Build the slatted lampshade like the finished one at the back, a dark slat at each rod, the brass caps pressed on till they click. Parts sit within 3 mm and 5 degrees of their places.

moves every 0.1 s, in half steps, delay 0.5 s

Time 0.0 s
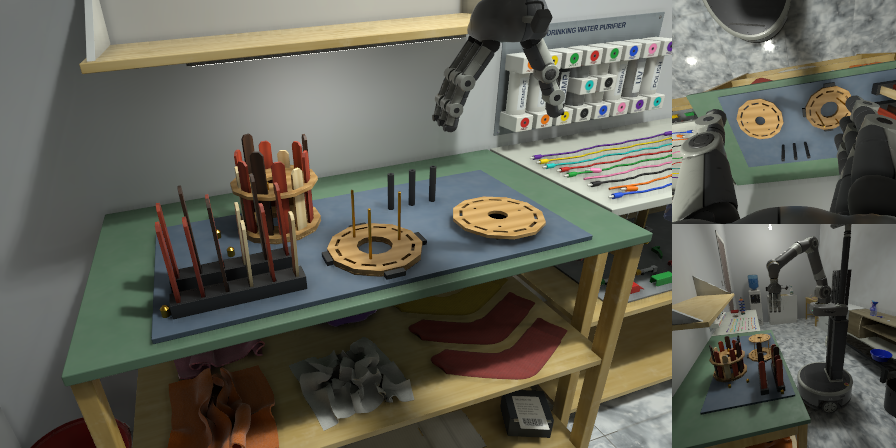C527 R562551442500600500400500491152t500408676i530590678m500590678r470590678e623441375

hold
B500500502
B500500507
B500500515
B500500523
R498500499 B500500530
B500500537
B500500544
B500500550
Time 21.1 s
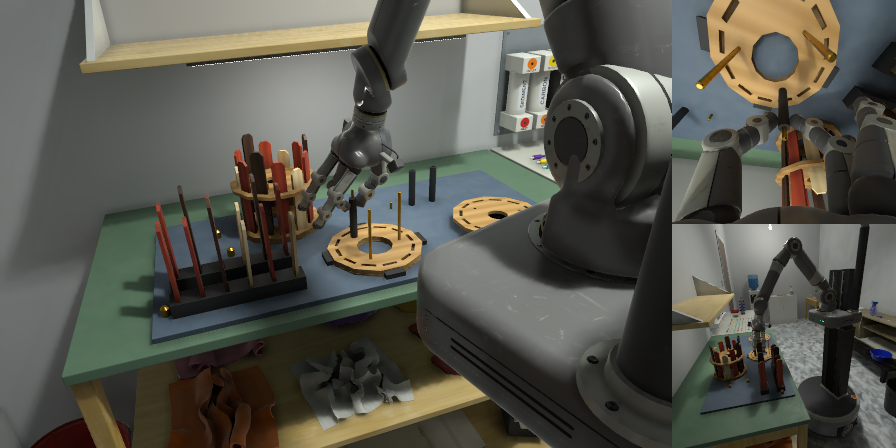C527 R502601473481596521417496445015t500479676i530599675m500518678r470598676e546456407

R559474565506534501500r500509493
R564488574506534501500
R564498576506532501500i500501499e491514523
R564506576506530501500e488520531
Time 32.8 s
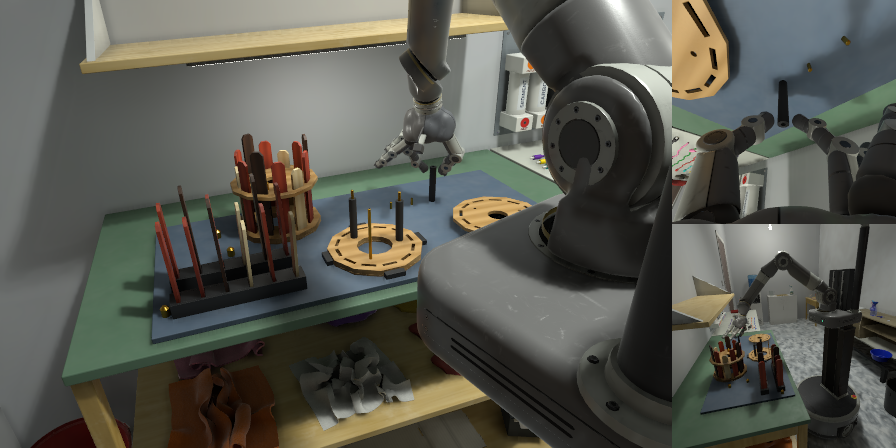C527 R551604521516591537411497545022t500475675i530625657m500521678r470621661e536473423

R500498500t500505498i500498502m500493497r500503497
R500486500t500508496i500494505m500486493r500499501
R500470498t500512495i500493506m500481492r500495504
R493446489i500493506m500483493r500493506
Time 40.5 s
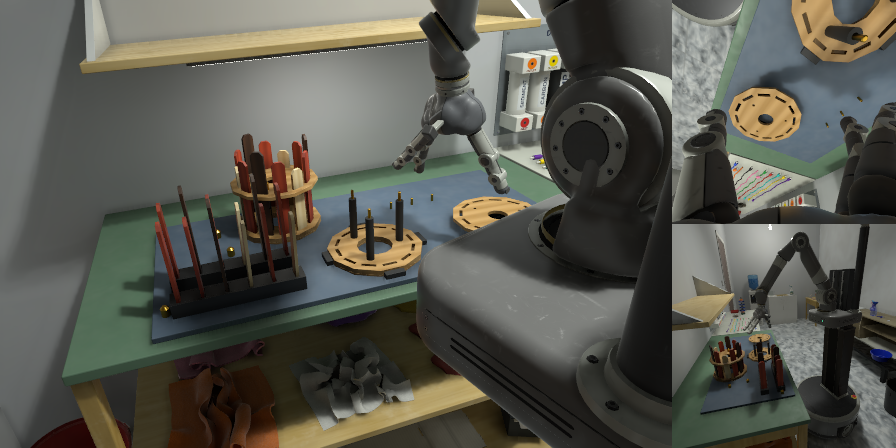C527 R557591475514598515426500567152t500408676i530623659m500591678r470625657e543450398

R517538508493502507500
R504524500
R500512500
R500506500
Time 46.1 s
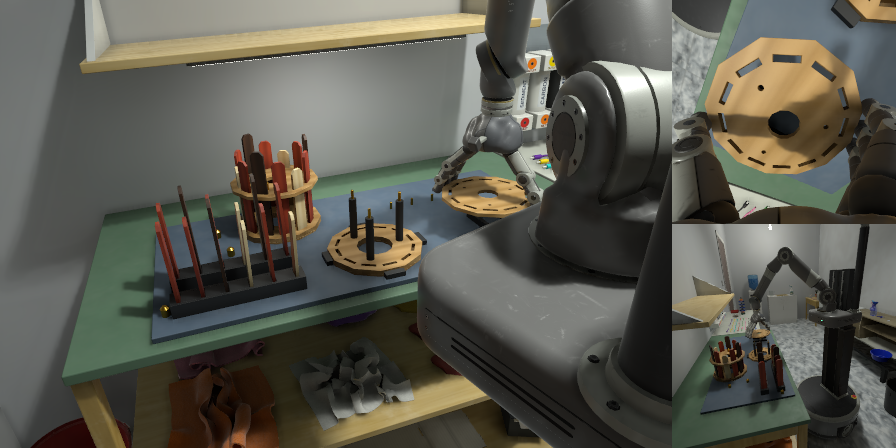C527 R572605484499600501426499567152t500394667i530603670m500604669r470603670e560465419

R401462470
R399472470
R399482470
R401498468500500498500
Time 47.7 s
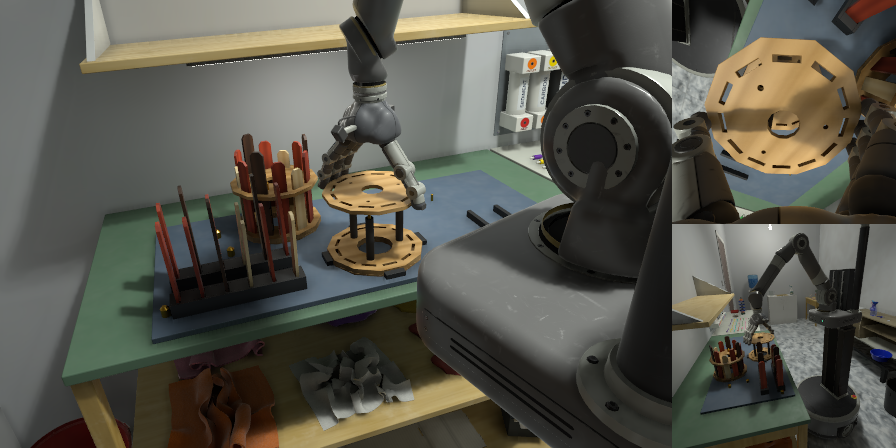C527 R511593465500600500426500568152t500394667i530603670m500604669r470602670e533453398

hold
hold
R500500498
R502504496500502500500
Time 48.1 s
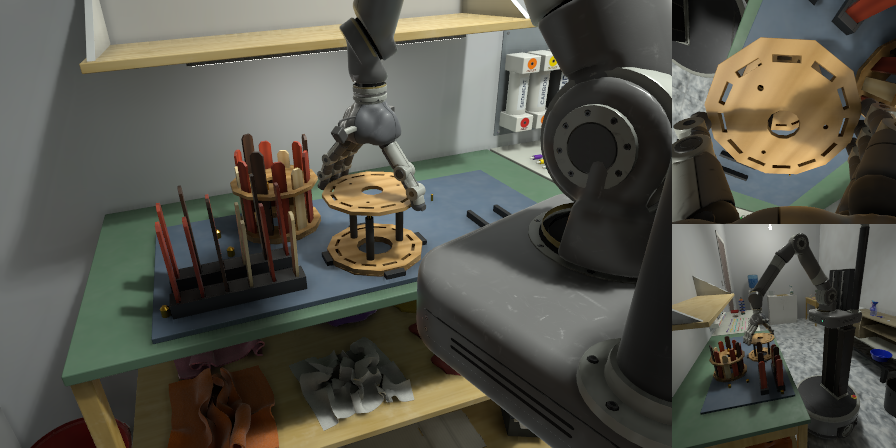C527 R511593465500600500426500568152t500394667i530603670m500604669r470602670e533453398

R502506498
R502508500
R500510500
R500510500
R500510500t500510505r500493504
R500510500
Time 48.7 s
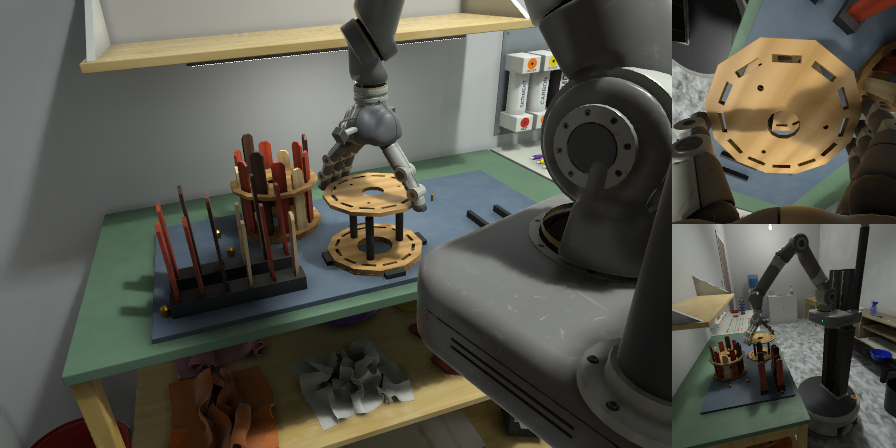C527 R512594464500600500427500568152t500394667i530603670m500604669r470602670e533454399

R500510498
R500510498
R500510500
R500508500
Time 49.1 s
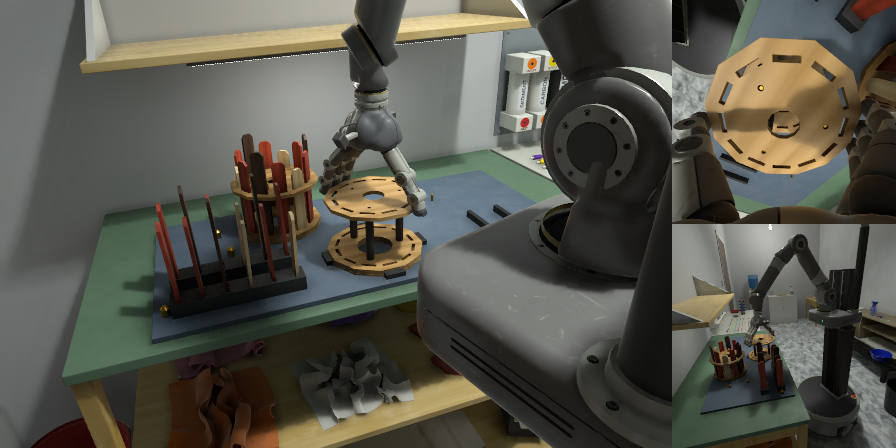C527 R512596464500600500427500568152t500394667i530603670m500604669r470602670e532455400

hold
hold
Rt500506503i500497501m500496502r500496501
Rt500501500i500499500m500499500r500499500
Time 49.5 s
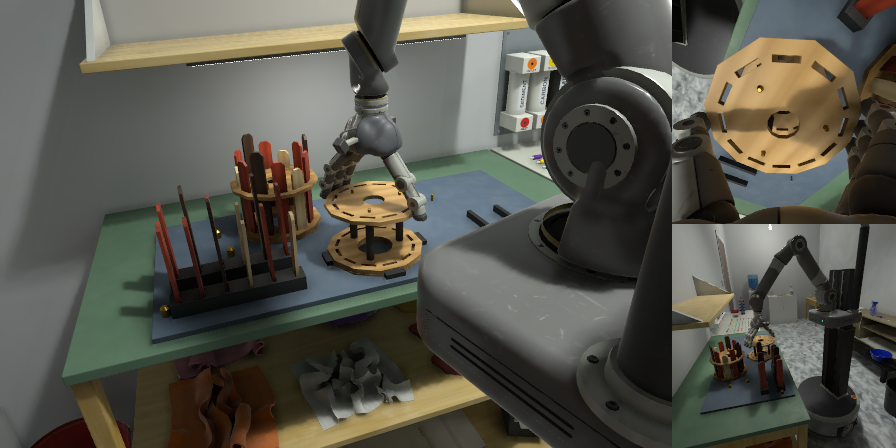C527 R512598464500600500427500568152t500394667i530603670m500604670r470602671e532456401

Rt500499499i500502499m500501499r500502499
R500496500t500497498i500503498m500503498r500503498
R500488500t500496497i500504497m500504497r500504497
R500480500t500492493i500509494m500510493r500510493
R502466500t500491492i500512493m500512492r500513492
R502458500
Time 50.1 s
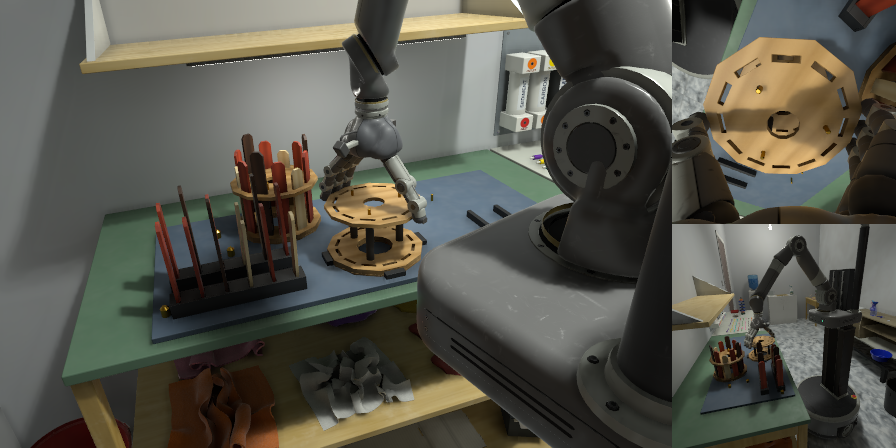C527 R512599464500600500427500568152t500392665i530603669m500605669r470603670e531456402

R500464500t500495496m500505497r500506496
R498476498t500497498i500503499
R500488500i500502499
hold
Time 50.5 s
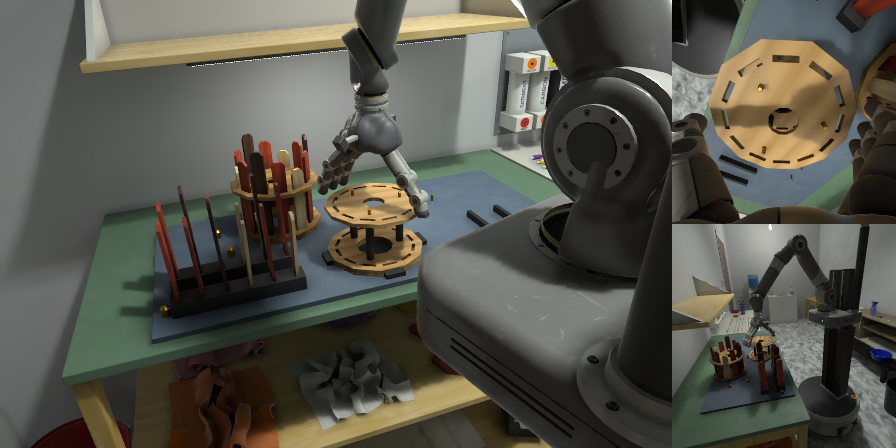C527 R512596464500600500427500568152t500387661i530610665m500611664r470610665e532455400

hold
Rr500502499
hold
Rt500503503i500501499m500496503r500502499
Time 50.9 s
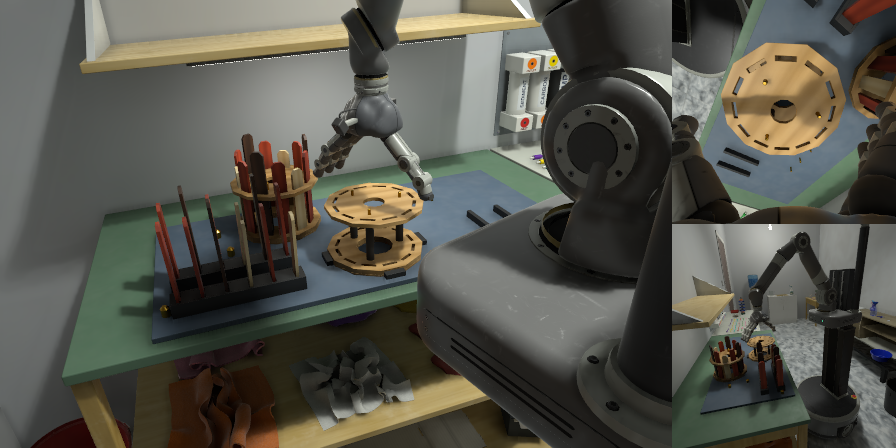C527 R512589464500600501427499568152t500381656i530619660m500618660r470617661e534452396

Rt500512510i500503499m500488509r500502499
Rt500522517i500505498m500478515r500504499
Rt500525518i500501500m500476515r500501501
Rt500519512i500502499r500501500
Rt500511506r500502499
Rt500504502
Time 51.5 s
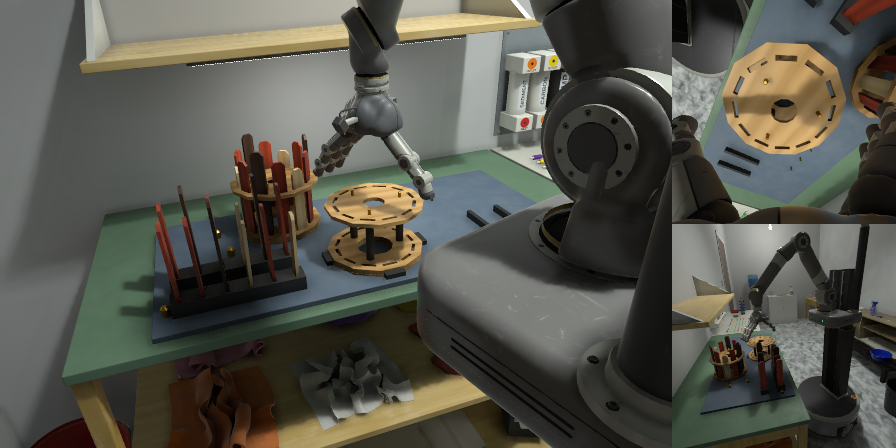C527 R512589464500600500427500568152t500382657i530619660m500617661r470619660e534452396

hold
R500498500t500505500m500495500
R498486500t500513500m500488500
R494470501t500512500m500488500
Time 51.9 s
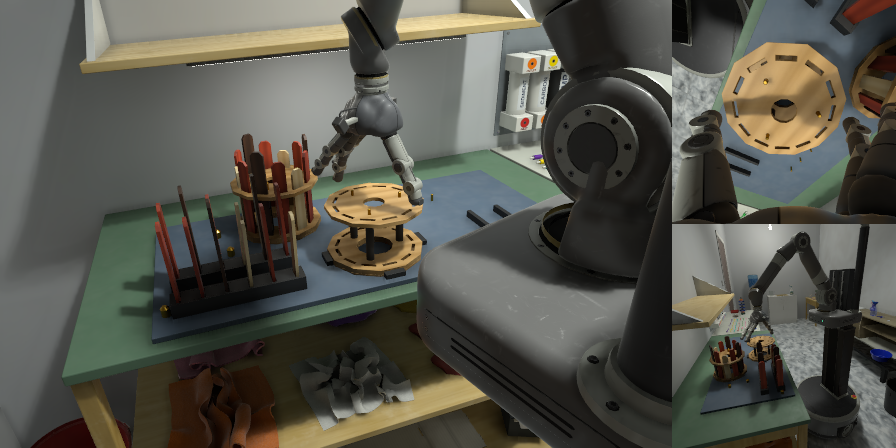C527 R512589464500600500427500568152t500405674i530624658m500592677r470622659e534452396

R484446500502498498500t500511500m500489500
R468428500504496496500t500508500m500489500
R443424501507494495500t500507500m500489500
R425434505509492493500t500506500m500489500
R409450507509490493500t500506500m500489500
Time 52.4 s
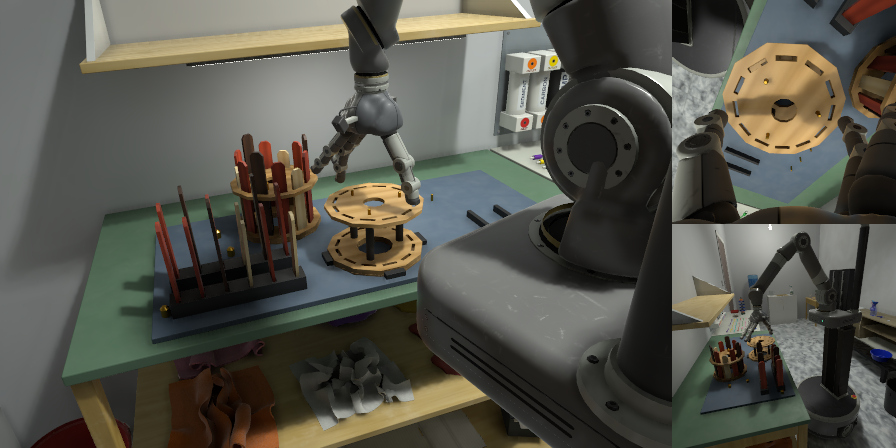C527 R512588464500600500427500568149t500413676i530625657m500585678r470624658e535451395

R402464509509490493500t500507500m500489500
R398478510509490495500t500508500m500489500
R396488510511492495500t500508499m500489500
R394498512511492495500t500509500m500488500
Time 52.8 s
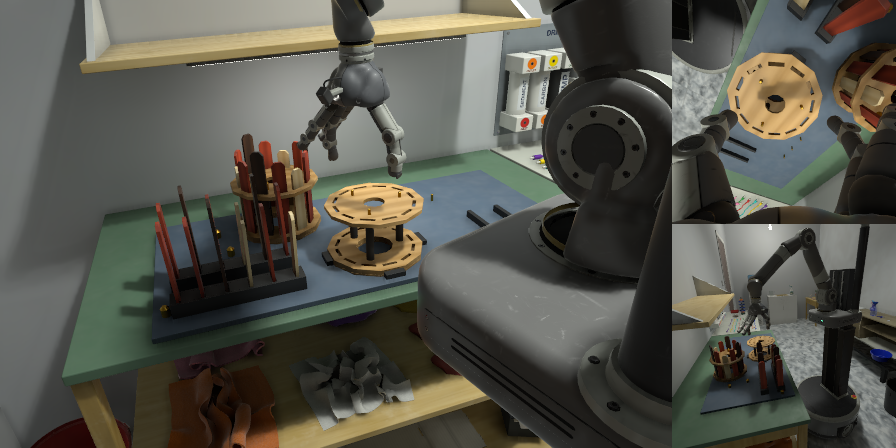C527 R505573464502600504425499566122t500424676i530625657m500570678r470624658e535447388

R394506514509490495500t500509500m500488500
R397518516511490495500t500509500m500488500
R399526516511490495500t500509500m500488500
R401532517511490495500t500509500m500488500
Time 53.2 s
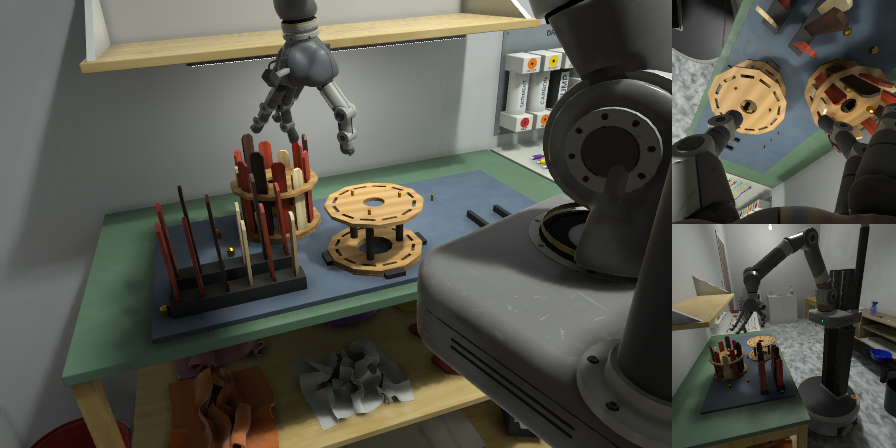C527 R483565466506599511420498560102t500432677i530625657m500557678r470624658e527449386

R405540521511490495500t500509500m500488500
R411552522511490495500t500511500m500494500
R417560524511490495500t500512500m500495500
R428570528513490495500t500512500
